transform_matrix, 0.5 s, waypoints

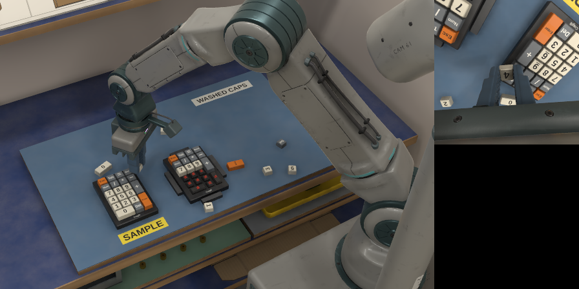R 509 268 74, 1 1 -100, -60 80 0, 16. Camera -366 642 1104, 58 -38 -72, -52 -85 3
matrix: -0.802 -0.598 0.012 0.509 -0.598 0.802 0.010 0.268 -0.015 0.001 -1.000 0.074; gripper: 0.016

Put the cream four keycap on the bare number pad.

matrix: -1.000 0.007 0.011 0.458 0.007 1.000 0.004 0.189 -0.011 0.004 -1.000 0.068; gripper: 0.000
